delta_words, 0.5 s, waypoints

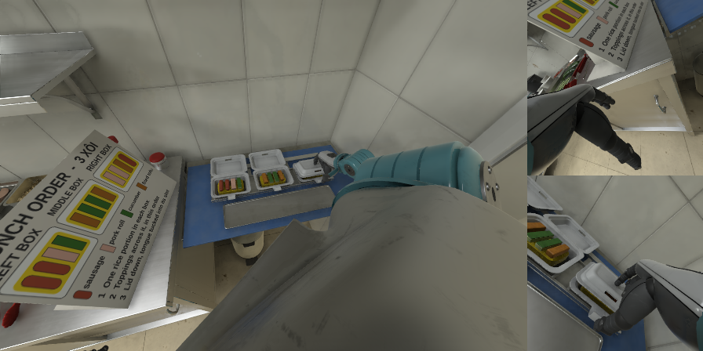R 231 540 486, -4 99 16, -22 -16 96, 50, tips 15 2 124, 15 92 125, 6 43 74. L -342 586 -87, 0 100 0, 74 0 -67, 96, tips 15 12 123, 21 -106 124, 4 -106 125. Base. Head -48 49. Camera 628, 0 76 65, 100 0 0

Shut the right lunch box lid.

R right 1 down 19 near 6 tipaway 10 tipleft 3 open 1t500500500i500500500m500500500 L right 0 B500500500
